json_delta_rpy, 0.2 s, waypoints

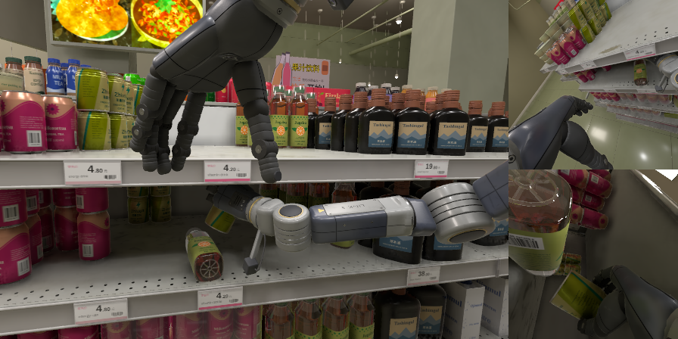R 758 -241 128, 63 -75 -21, 74 49 47, 59, tips 16 6 125, 21 80 125, 4 79 125, -12 75 122, -28 76 109. L 508 107 269, 0 0 -100, -100 0 0, 96, tips 15 12 123, 21 -106 124, 4 -106 125, -13 -107 122, -28 -104 102. Camera 333 319 299, 52 -84 -13, -85 -53 2

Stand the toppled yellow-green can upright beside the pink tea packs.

{"right": {"position": {"x": 27.1, "y": 29.6, "z": 16.4}, "rotation": {"roll": -11.9, "pitch": 0.2, "yaw": 4.7}, "grip": 0.45, "thumb": {"thumb_x": 0.1, "thumb_y": 32.9, "thumb_z": -5.0}, "index": {"index_x": -1.0, "index_y": -18.8, "index_z": -3.4}, "middle": {"middle_x": 0.1, "middle_y": -8.9, "middle_z": -1.8}, "ring": {"ring_x": 0.6, "ring_y": -4.0, "ring_z": -0.6}, "little": {"little_x": 0.1, "little_y": 0.2, "little_z": 0.0}}, "left": {"position": {"x": -0.2, "y": 0.0, "z": 0.0}}}
